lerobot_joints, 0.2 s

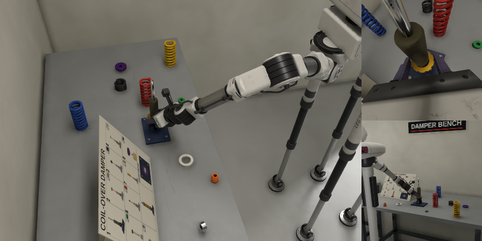R joints -31 121 139 96 139 -22 -69, 848 -144 868, 35 -69 -63, -89 -46 1, 57. Torso joints 601. Base. Camera 1056 862 1937, -20 -65 -73, -95 30 0
{"j1.pos": -30.9, "j2.pos": 120.9, "j3.pos": 138.6, "j4.pos": 95.9, "j5.pos": 138.8, "j6.pos": -21.6, "j7.pos": -68.7, "grip.pos": 52, "t1.pos": 601.0, "forward.pos": 0.0, "left.pos": 0.0, "turn_left.pos": 0.0}

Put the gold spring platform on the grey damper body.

{"j1.pos": -29.9, "j2.pos": 121.4, "j3.pos": 139.9, "j4.pos": 95.3, "j5.pos": 139.7, "j6.pos": -22.7, "j7.pos": -68.8, "grip.pos": 66, "t1.pos": 601.1, "forward.pos": -0.1, "left.pos": 0.1, "turn_left.pos": 0.0}
